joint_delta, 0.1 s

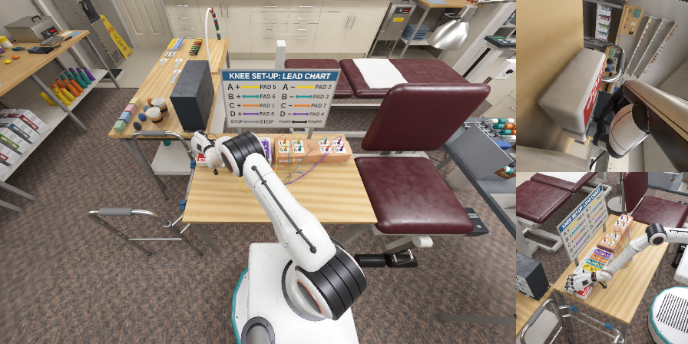R joints -35 69 74 19 -43 -66, 822 457 65, 91 -14 -40, 18 98 7, 0, tips 25 54 154, 26 79 156, 9 64 88, -15 61 79, -31 59 72. Torso joints 562. Base. Head 0 54. Camera 14 158 858, 58 0 -81, 0 -100 0

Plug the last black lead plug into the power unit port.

R500506498501499500500t504520489i504483490m500500500r500500500l501500499
